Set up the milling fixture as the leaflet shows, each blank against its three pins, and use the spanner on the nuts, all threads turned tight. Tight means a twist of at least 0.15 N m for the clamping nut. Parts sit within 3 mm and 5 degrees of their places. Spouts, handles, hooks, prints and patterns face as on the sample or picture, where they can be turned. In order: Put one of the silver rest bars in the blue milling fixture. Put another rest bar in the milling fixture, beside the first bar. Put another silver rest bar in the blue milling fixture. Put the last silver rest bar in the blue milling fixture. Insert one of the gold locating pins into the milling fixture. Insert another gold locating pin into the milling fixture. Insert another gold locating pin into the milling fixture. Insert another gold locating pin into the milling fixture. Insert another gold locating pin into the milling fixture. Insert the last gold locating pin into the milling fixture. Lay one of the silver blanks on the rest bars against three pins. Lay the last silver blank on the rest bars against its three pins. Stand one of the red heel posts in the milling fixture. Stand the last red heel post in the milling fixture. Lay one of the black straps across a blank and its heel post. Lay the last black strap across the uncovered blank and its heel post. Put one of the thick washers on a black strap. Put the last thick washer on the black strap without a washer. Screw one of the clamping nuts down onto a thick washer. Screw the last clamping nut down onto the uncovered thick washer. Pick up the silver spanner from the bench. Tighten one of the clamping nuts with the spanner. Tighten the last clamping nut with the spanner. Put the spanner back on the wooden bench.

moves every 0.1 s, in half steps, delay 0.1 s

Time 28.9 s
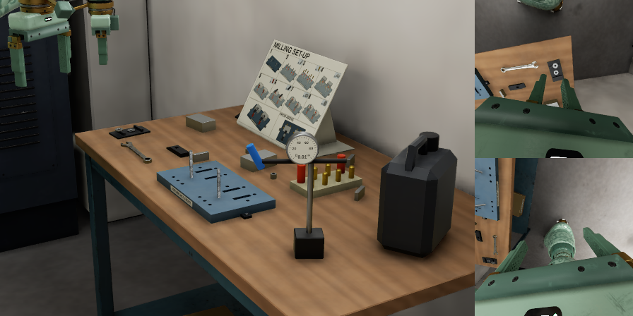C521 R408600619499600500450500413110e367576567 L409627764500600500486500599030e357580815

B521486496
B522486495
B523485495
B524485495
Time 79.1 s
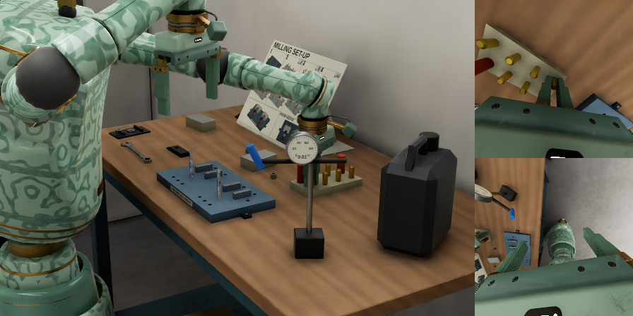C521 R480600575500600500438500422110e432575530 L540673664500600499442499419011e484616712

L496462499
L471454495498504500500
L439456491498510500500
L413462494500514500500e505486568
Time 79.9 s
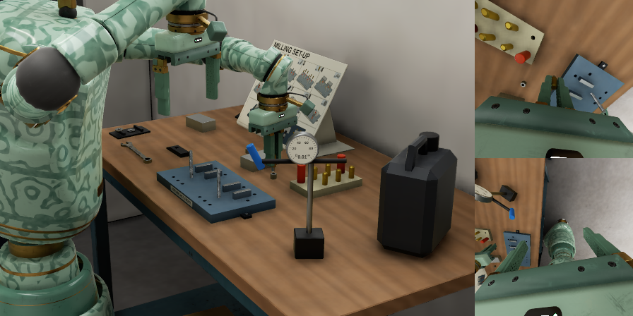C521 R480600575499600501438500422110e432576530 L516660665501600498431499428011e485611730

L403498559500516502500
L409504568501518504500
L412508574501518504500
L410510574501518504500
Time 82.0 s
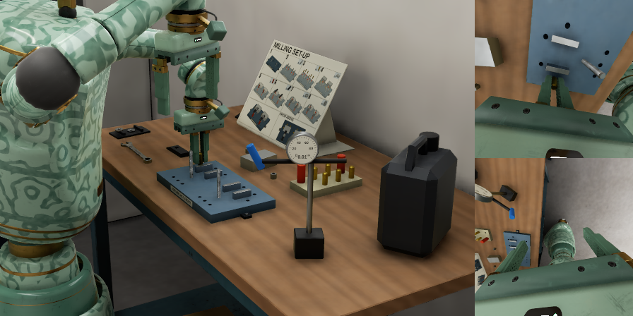C521 R480600575500600500438500422110e432576530 L476671694501600499414500448011e469619767

L500524500
L500528500
L498528500
L498530500
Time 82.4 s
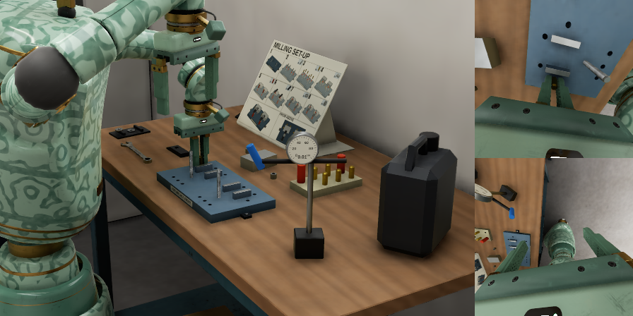C521 R479600575500600500438500422110e432576530 L476673694501600499414501448011e468620767

hold
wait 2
L498520500
L498510500
L498504500
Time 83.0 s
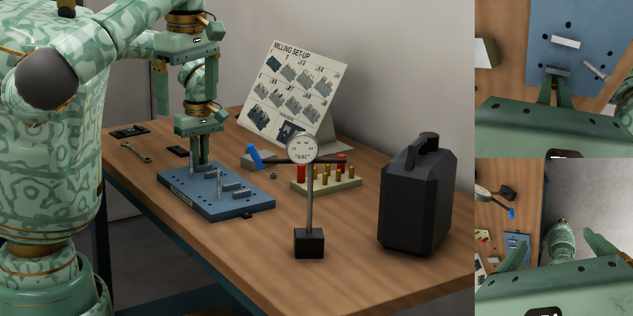C521 R479600575500600500438500422110e432576530 L476673694501600499414501449011e468620767

L500500500
L500498500
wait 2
L500498500500500500510
hold
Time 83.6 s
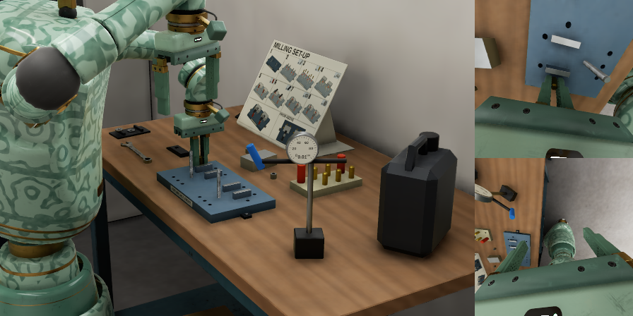C521 R480600575500600500438500422110e432576530 L476673694501600499414500448011e468620767

hold
L498500500
L498490500
L498470500
L510454498500496500500
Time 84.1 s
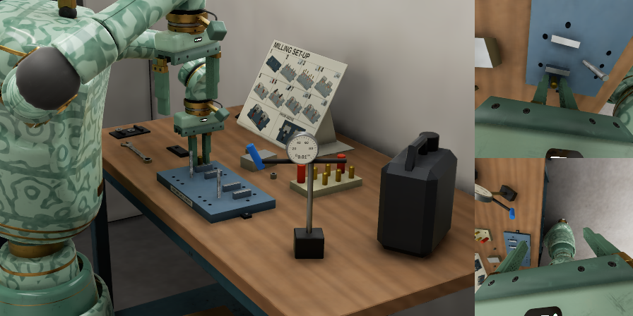C521 R480600575500600500438500422110e432576530 L476671694501600499414500448021e468619767

L528446495500488500500
L551446490500480500500
L575452486500470500500
L588456481500464500506
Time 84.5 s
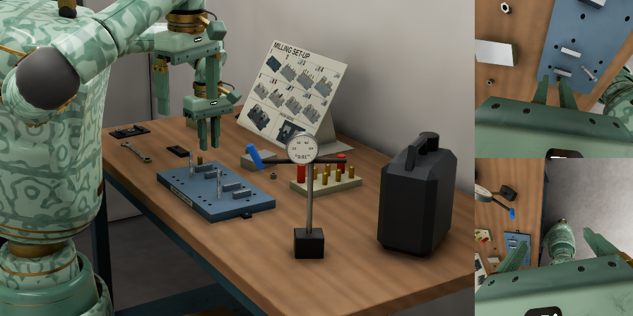C521 R480600575500600500438500422110e432576530 L483660693501600499420500440021e471611766

L592458479500462500500
L593460476500462500500
L593464476500464500500
L595472476500464498500
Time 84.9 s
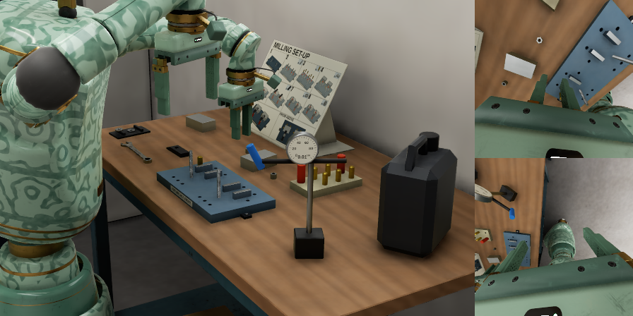C521 R480600575500600500438500422110e432576530 L503652688500600499440499420027e477604758

L599484473502462498500
L599500473502462498500
L597516476500462498500
L596528480499464496500
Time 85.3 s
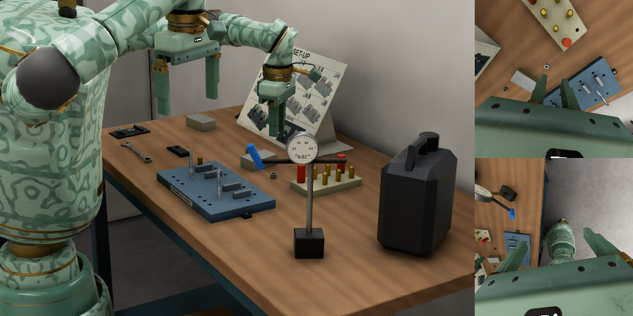C521 R480600575500600500438500422110e432576530 L523649683500600499463499407027e483600745

L592536483499464496500
L577538486501470496500
L553538492502478498500
L530528496500488498500
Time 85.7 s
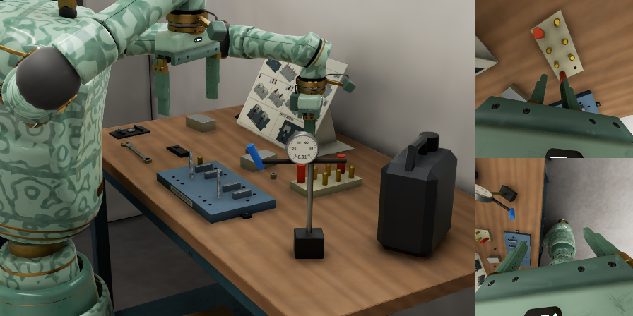C521 R480600575500600500438500422110e432576530 L541656679500600499486499401027e486604729

L512514500
hold
L498500500502500498500
hold
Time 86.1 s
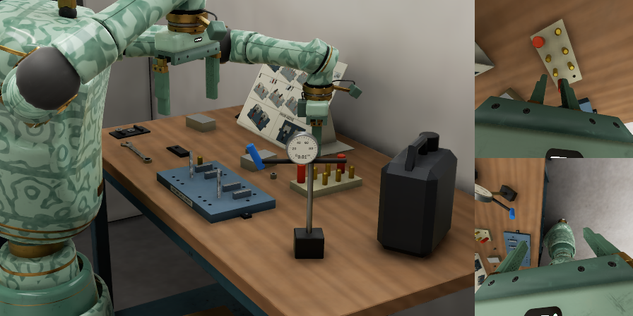C521 R480600575500600500438500422110e432576530 L543659679500600499490499401027e486606724

hold
L497518496
L497538493498500500500
L497548494
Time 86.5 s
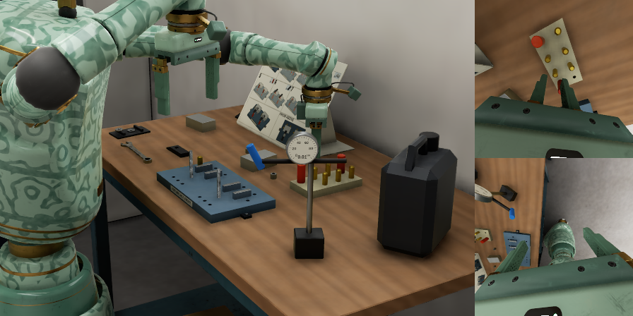C521 R480600575500600500438500422110e432576530 L543661678501600499490499400027e486607724

L497546496
L498544498
L498538500
L498522502
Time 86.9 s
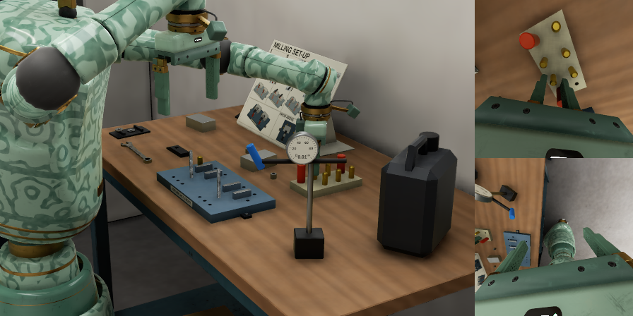C521 R480600575500600500438500422110e432576530 L543671678501600499490499400027e486612723

hold
L500498500
L500498500500500500473
hold
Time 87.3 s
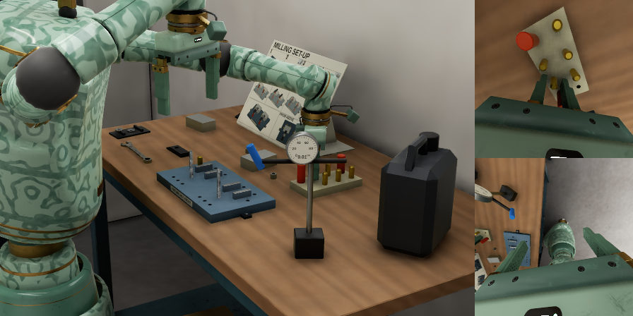C521 R480600575500600500438500422110e432576530 L543673678501600499490499400027e485614723

hold
hold
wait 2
L498480500
L497464505
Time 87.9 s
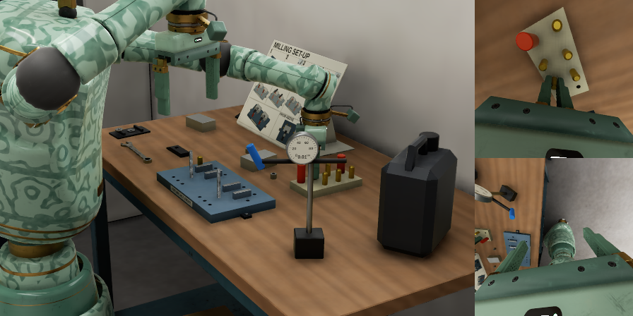C521 R480600575500600500438500422110e432576530 L543673678501600499490499400011e485614723

L480458522500492500500
L457462543500484500500
L435466557500474502500e485472603
L415472555500468502500
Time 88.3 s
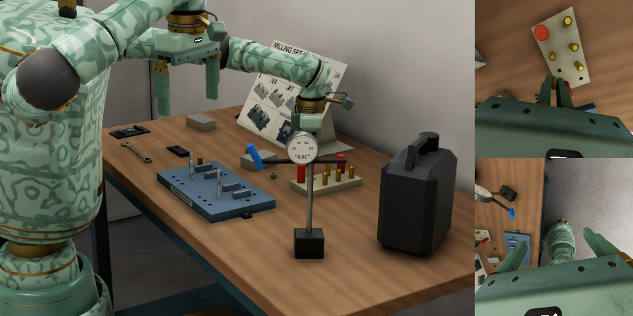C521 R480600575499600501438500422110e432576530 L539666682502600499496499400011e485611732

L400476539500466502500
L391480525499466504500
L388484511499466504500
L387492503501466504500
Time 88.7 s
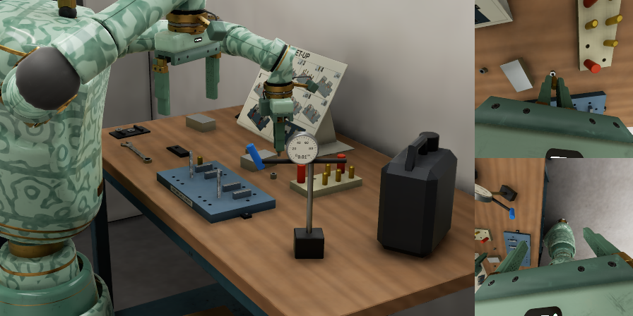C521 R480600575499600501438500422110e432576530 L520660691502600499519499402011e480605752

L386502499501466504500
L390510498500466502500
L401522504500472502500
L420530509500478502500
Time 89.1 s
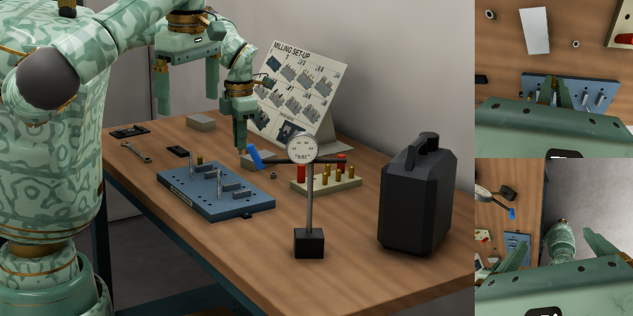C521 R480600575499600501438500422110e432576530 L497660691502600499542499409011e475601761

L447534508498486502500
L472530505
L488518502500500502500
L496504501
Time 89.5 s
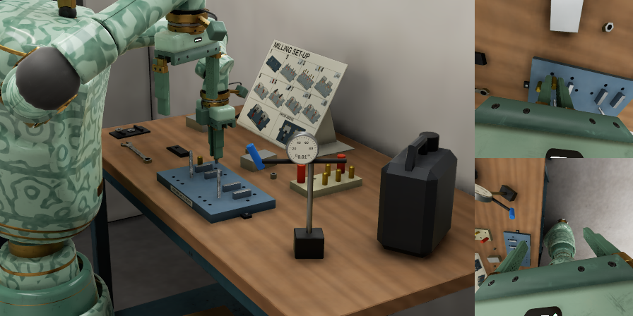C521 R480600575499600500438500422110e432576530 L485667693501600499552499414011e473604764

hold
hold
L500504502
L501510504500500498500
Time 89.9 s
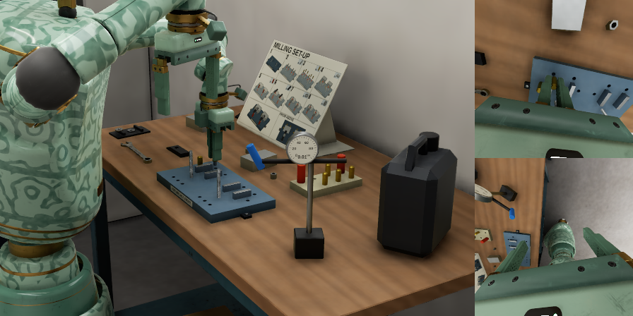C521 R480600575500600500438500422110e432576530 L485668693500600499551499414011e473604764

L501512504
L500510500
L500510500
L498514500
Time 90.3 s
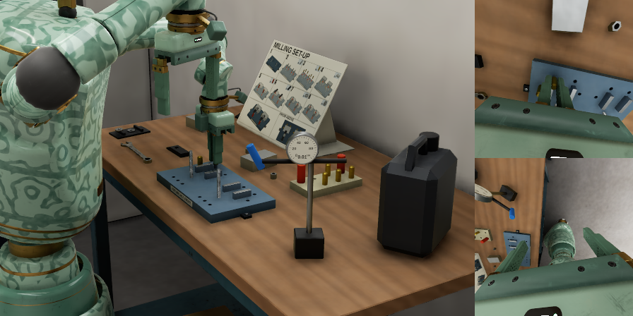C521 R480600575500600500438500422110e432576530 L485670693501600499551499414011e473606765

L498522500
L498526500
L498530500
L498528500
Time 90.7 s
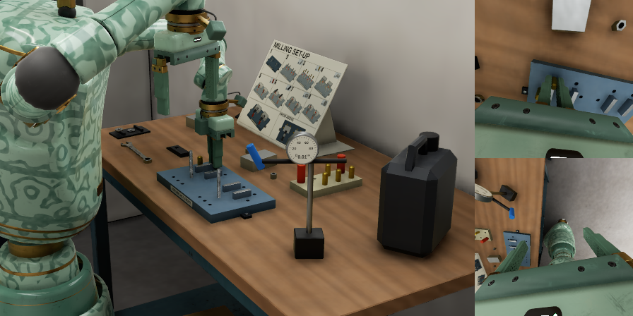C521 R479600575500600500438500422110e432576530 L485673693502600499551498414011e472608765

L498530500
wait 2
L498520500
L498510500
L498504500
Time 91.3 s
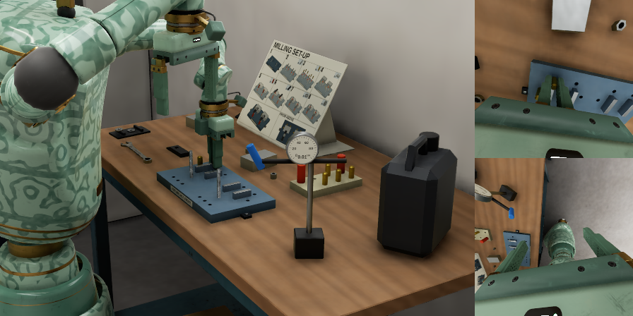C521 R479600575500600500438500422110e432576530 L485673693502600499551499414011e473608764

L498500500
L498498500500500500500
hold
hold
L500498498500500500510
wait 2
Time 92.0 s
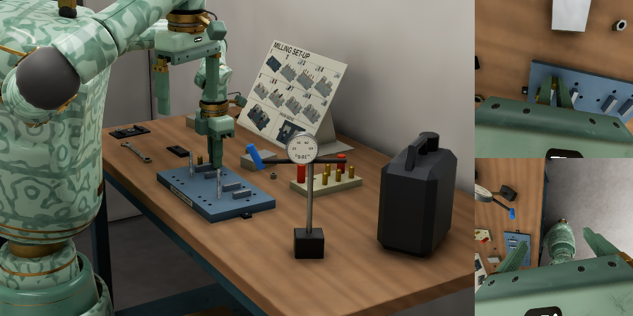C521 R480600575500600500438500422110e432576530 L485673693501600500551499414011e473607764

hold
L498498500
hold
hold
L500500500
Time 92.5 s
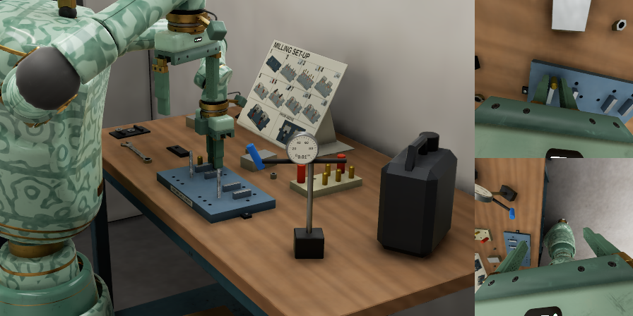C521 R480600575500600500438500422110e432575530 L485672693501600499551499414021e473607764

L500490500
L500470500
L509454496
L529450491
L557456481502502498500
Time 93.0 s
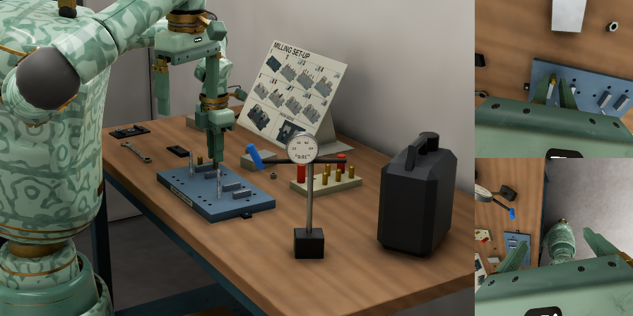C521 R480600575500600500438500422110e432576530 L486667693501600499551499414021e473604764

L582466470505504493500
L597472463506506489506
L600474461508506488500
L600474461508506486500
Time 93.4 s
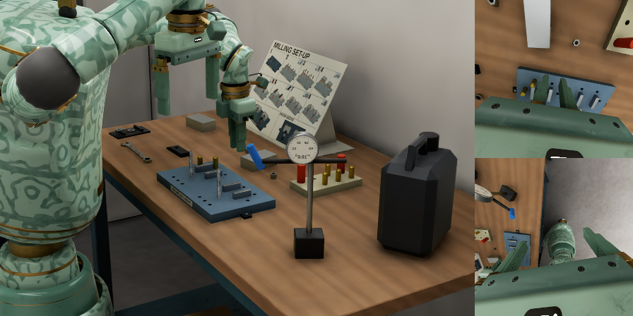C521 R480600575500600500438500422110e432576530 L501659687505600502549499413021e478599756

L602478458507506484500
L602484458507506482500
L602490458507506482500
L602498460507506482500
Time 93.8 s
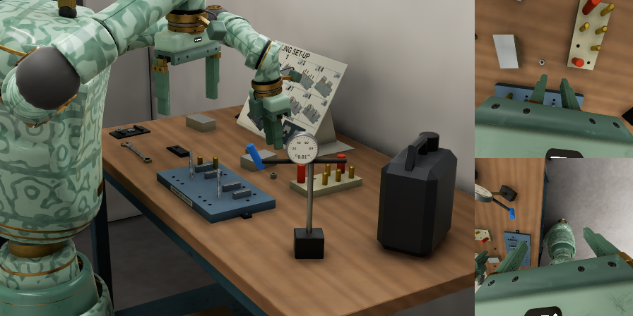C521 R480600575500600500438500422110e432575530 L522655679514599507546500411027e484598741

L603506464507506482500
L588512471507506484500
L563518480504504487500
L537518489502502491500
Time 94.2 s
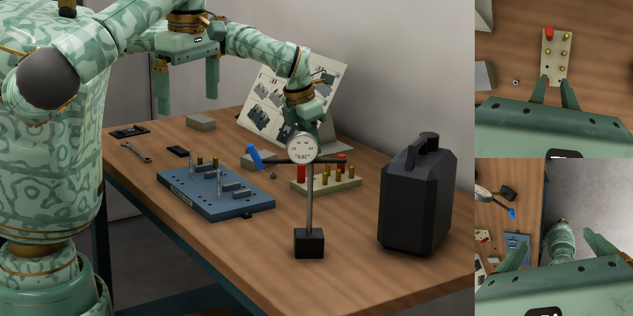C521 R480600575500600500438500422110e432576530 L543656671524596511542500409027e486601723

L516510497
hold
hold
hold
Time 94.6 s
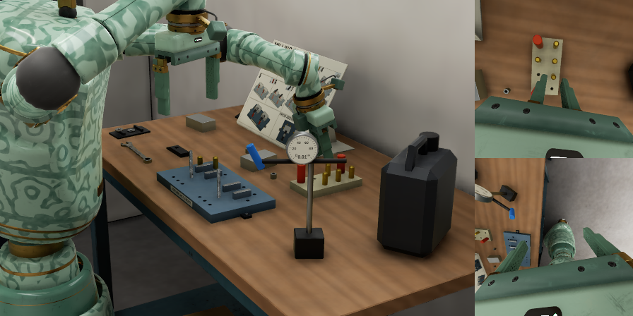C521 R480600575500600500438500422110e432576530 L548658670527595512541500409027e486604719

L500520498
L499538496498500500500
L502548498
L504546501
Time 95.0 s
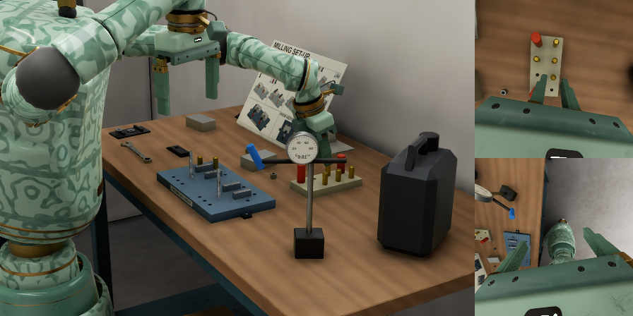C521 R480600575500600500438500422110e432576530 L548662669527596511541499409027e486606719

L502544502
L502538502
L502522502
L500508500
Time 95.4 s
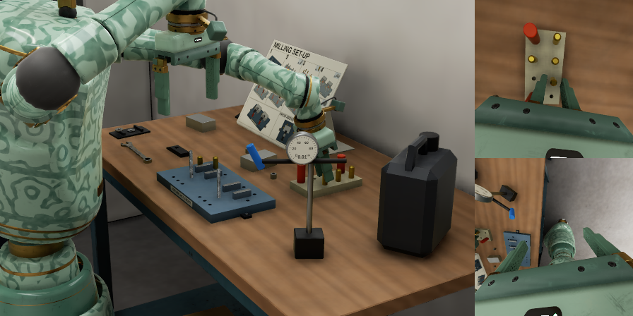C521 R480600575500600500438500422110e432576530 L549671669527596511541499409027e486611717

hold
L498498500500500500473
hold
hold
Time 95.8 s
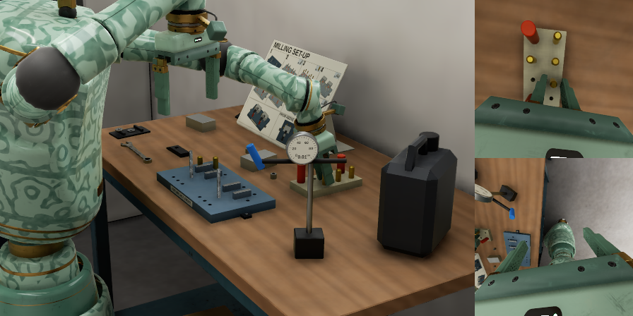C521 R480600575500600500438500422110e432576530 L549673669527596511541499409015e486612717

hold
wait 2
L500480500e501482504
L496458501
L482436499500498500500
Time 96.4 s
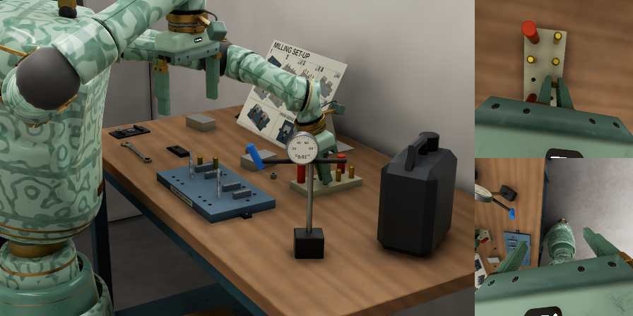C521 R480600575499600500438500422110e432576530 L549671670527596511541499409011e486611717

L463424499500496500500
L439420499500496500500
L415430502500494502500
L398458509500494502500
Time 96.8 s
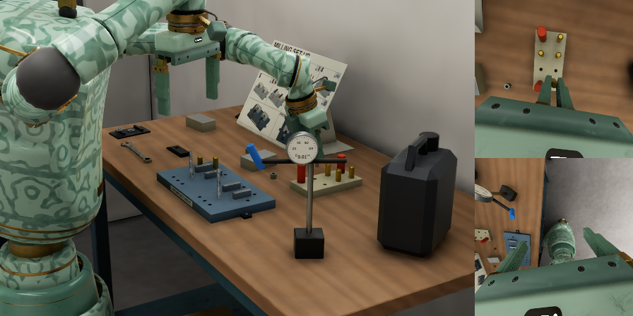C521 R480600575499600501438500422110e432576530 L542657669528595511543498410011e486602724

L389486517500494502500
L386512523501494504500e490474553
L389528529501494504500
L392540533501494504500
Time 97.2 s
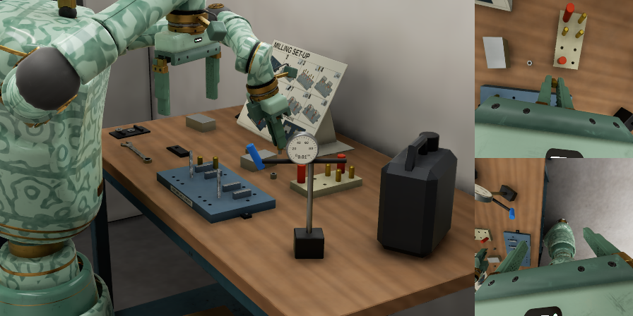C521 R480600575499600501438500422110e432576530 L520652672528595512546498411011e485594735

L397542536500494502500
L409542536500494502500
L422540531500494502500
L445536523
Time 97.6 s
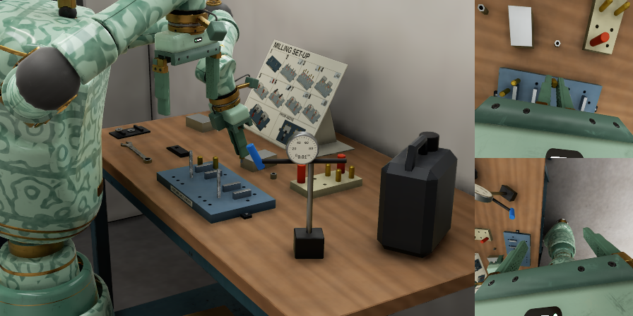C521 R480600575499600501438500422110e432576530 L499661679527595514550498413011e483594743

L466528515
L483516507
hold
L498500500
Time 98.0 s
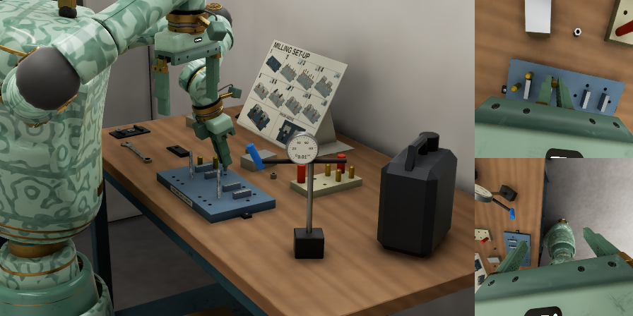C521 R480600575499600500438500422110e432576530 L491667683526596514551499414011e482597745

hold
L500500500
L500504502
L501510504
L501512504
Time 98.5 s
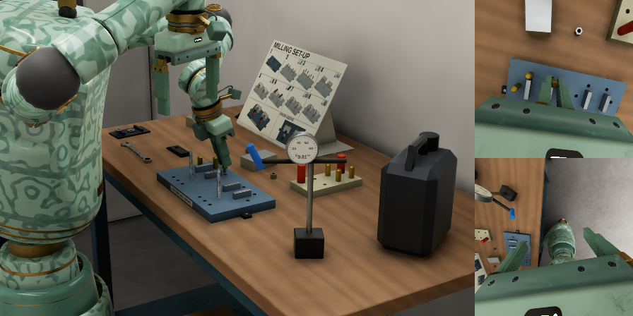C521 R480600575500600500438500422110e432576530 L491668683526596514551499414011e482597745

L500510502
L500510500
L500512498
L500518500
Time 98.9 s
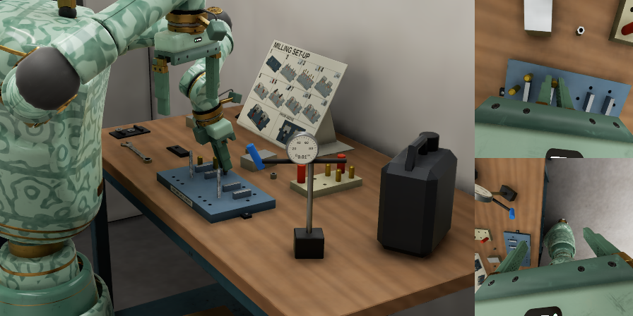C521 R480600575500600500438500422110e432576530 L492670683526596514551499414011e482599745

L500524500
L502526502
L502528502
L502530502
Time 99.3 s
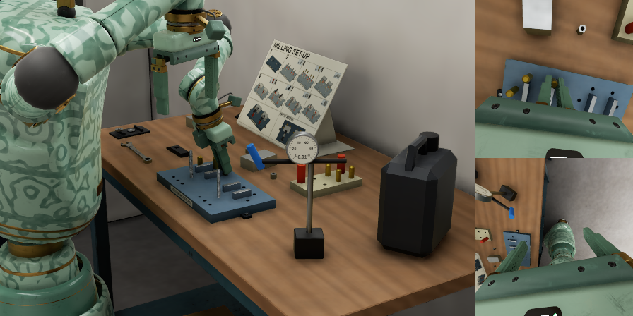C521 R479600575500600500438500422110e432575530 L492672683527595514551499414011e482601745

hold
hold
hold
L500520502
L500510500
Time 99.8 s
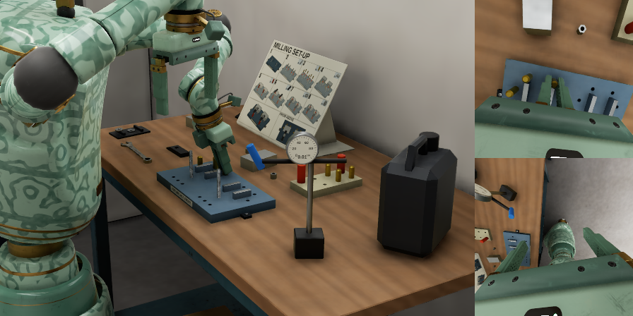C521 R479600575500600500438500422110e432576530 L492672683527595515551499414011e482601745

L500504500
L498500498
L498498498
hold
hold
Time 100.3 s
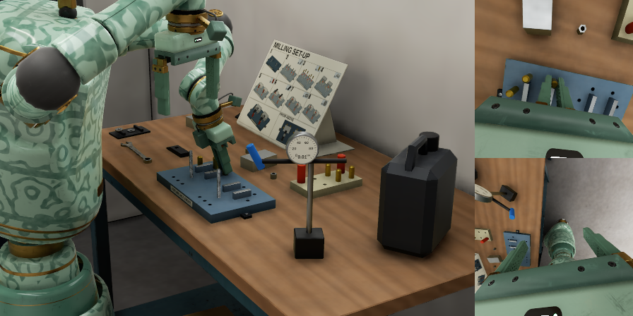C521 R480600575499600500438500422110e432576530 L492672683526595515551499414011e483601745

L500498498500500500510
hold
hold
hold
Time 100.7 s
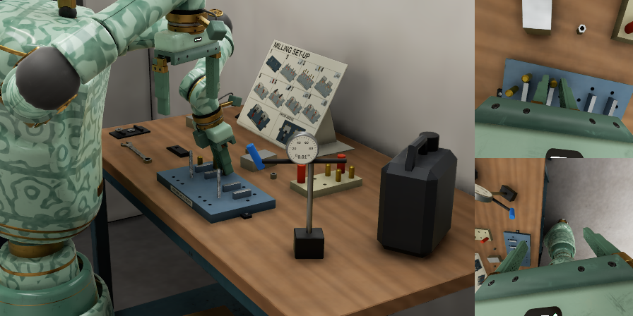C521 R480600575500600500438500422110e432575530 L492672683526595515551499414021e483600745

L498496502
L498482502
L502464500
L516454501
L535454502498504500500
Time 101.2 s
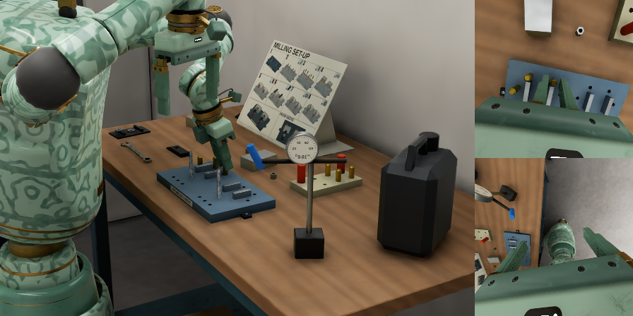C521 R480600575500600500438500422110e432576530 L492668683526595514551499414021e482598745

L564462502498514502500
L586470502497526505506
L596476502497532507500
L598476500497534507500
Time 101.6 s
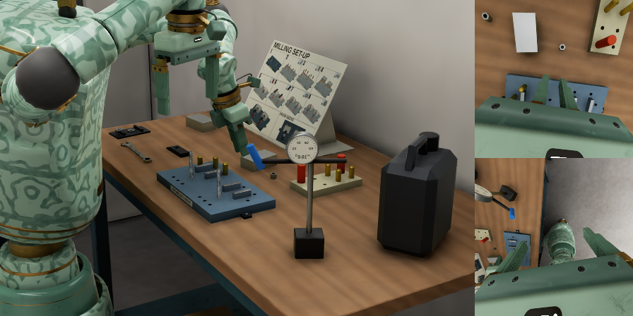C521 R480600575500600500438500422110e432576530 L504660683525596511543499409023e481596749

L597478498497536507500
L599482498499536506500
L600490499499534506500
L600496499499534506500
